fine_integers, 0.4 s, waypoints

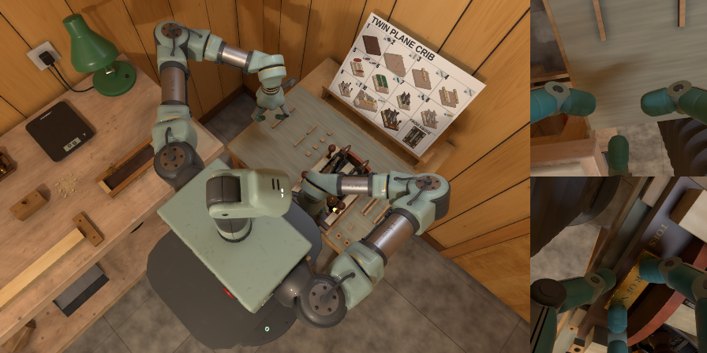R 296 -22 40, 1 0 -100, 100 -1 1, 30, tips 0 -12 147, 25 14 146, -25 13 146. L 427 287 150, 0 0 -100, 34 -94 0, 40, tips 0 28 133, 24 -14 132, -24 -14 133. Base. Camera -53 -159 1153, 28 27 -92, 70 -72 0
29588,-2248,4001,22338,22009,118,2963,0,-1168,14659,2453,1361,14603,-2548,1324,14594,42669,28682,15036,30928,5492,-45,4003,0,2768,13290,2441,-1391,13242,-2439,-1430,13261,0,0,0

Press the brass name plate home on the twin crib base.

28860,-4343,11115,22357,22051,-10,4963,0,-3168,14659,3461,2008,14669,-3591,2005,14625,42724,28688,15022,30928,5491,-44,3991,0,2761,13290,2391,-1350,13234,-2376,-1377,13254,4,2,0
